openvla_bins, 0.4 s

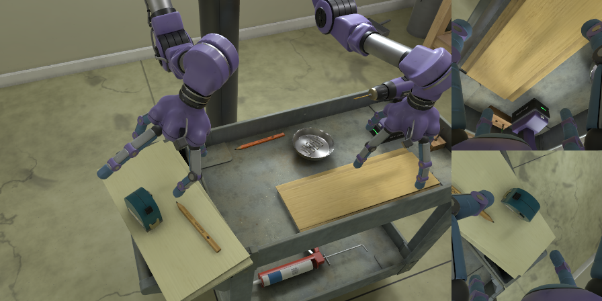R -151 35 795, -46 75 48, -65 -65 39, 132, tips 0 -76 179, 144 0 159, 0 76 179, -144 0 160. L 460 6 980, 1 66 75, -95 25 -21, 195, tips 0 110 179, 110 0 179, 0 -110 179, -110 0 179. Camera 1635, -1 -66 -75

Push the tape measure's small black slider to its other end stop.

139 92 127 109 130 128 174 128 128 128 129 128 128 128 128 128 127 128 127 128 128 128 128 128 128 255 128 128 128 128 128 128 128 128 128 128 128 128
